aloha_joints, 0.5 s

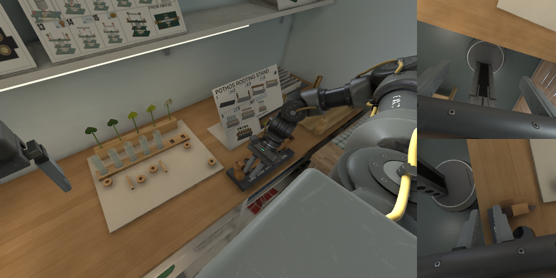R joints 88 84 -124 107 -42 20 -155, 336 -442 998, 3 54 -84, 100 -7 0, 22. L joints 145 12 -113 121 -51 41 -157, 379 75 1349, 0 0 -100, 0 -100 0, 110. Torso joints 918. Base. Head -40 46. Camera 112 -52 1615, 53 -45 -72, -64 -77 0
[2.538, 0.201, -1.971, 2.115, -0.888, 0.713, -2.739, 1.00, 1.530, 1.465, -2.161, 1.873, -0.727, 0.346, -2.703, 0.20, 0.918, 0.000, 0.000, 0.000, -0.698, 0.805]

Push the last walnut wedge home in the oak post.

[2.538, 0.201, -1.971, 2.115, -0.888, 0.713, -2.739, 1.00, 1.531, 1.462, -2.158, 1.869, -0.728, 0.348, -2.702, 0.20, 0.918, 0.000, 0.000, 0.000, -0.698, 0.804]
